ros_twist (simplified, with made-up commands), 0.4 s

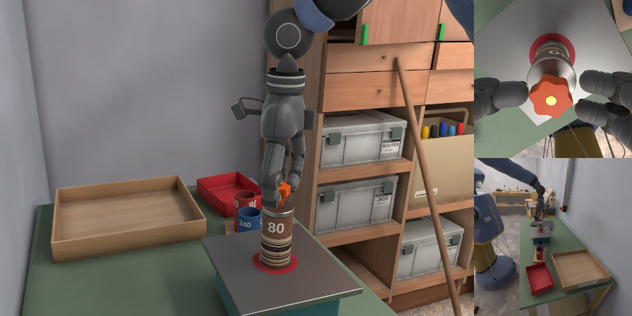R 700 -2 1039, 0 0 -100, -26 -96 0, 43, tips 0 -34 159, 15 32 161, -15 32 160. Camera 727 656 1338, 7 -94 -34, -100 -8 2

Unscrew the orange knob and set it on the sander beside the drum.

twist: {linear: {x: 0.000, y: 0.002, z: 0.001}, angular: {x: 0.00, y: 0.01, z: -1.90}}
gripper: {position: 0.043}
thumb: {thumb_x: 0.000, thumb_y: 0.000, thumb_z: 0.000}
index: {index_x: 0.000, index_y: 0.000, index_z: 0.000}
middle: {middle_x: 0.000, middle_y: 0.000, middle_z: 0.000}
